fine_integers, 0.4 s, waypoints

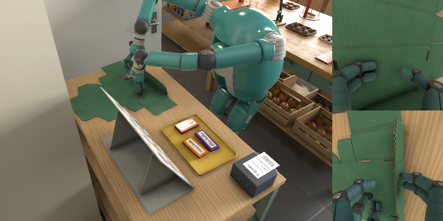R 542 -243 53, 24 2 -97, -96 -14 -25, 48, tips 0 -31 130, 12 30 131, -12 38 135. L 593 -133 13, 6 -35 -93, 11 -93 36, 44, tips 0 31 130, 12 -30 131, -12 -29 130. Base. Camera 1040 992 888, -38 -66 -65, -87 48 2
54220,-24315,5291,-22282,19386,-2577,4835,0,-3129,12953,1152,3002,13053,-1152,3829,13472,59316,-13340,1324,27725,1753,569,4358,0,3087,12967,1151,-3017,13059,-1152,-2944,13044,0,0,0

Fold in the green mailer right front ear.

50757,-30572,3957,-22468,19559,-2250,4427,0,-3043,12911,1151,3006,13134,-1152,3029,13072,58956,-13475,-124,27635,1842,469,5242,0,3073,12994,1152,-3493,13397,-1151,-4244,13544,11,-43,-1
